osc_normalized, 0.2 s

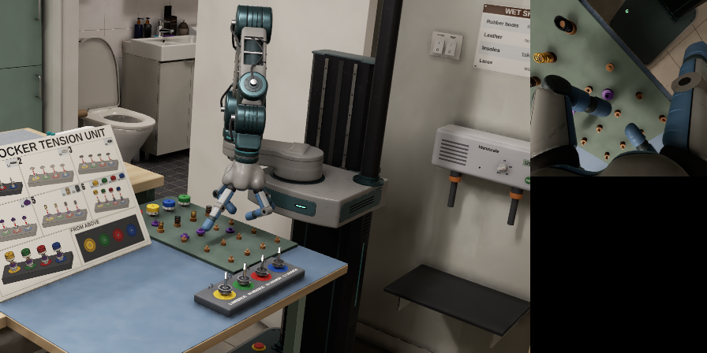R 363 37 43, 3 0 -100, 4 100 0, 34, tips 0 -26 127, 124 0 138, 0 26 128, -124 0 138. Base. Camera 1753 1059 722, -78 -54 -31, -59 80 9

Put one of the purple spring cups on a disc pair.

[0.013, -0.071, -0.003, 0.000, 0.000, 0.000, 0.58, 0.000, 0.000, 0.000, 0.000, 0.000, 0.000, 0.000, 0.000, 0.000, 0.000, 0.000, 0.000, 0.000, 0.000, 0.000]
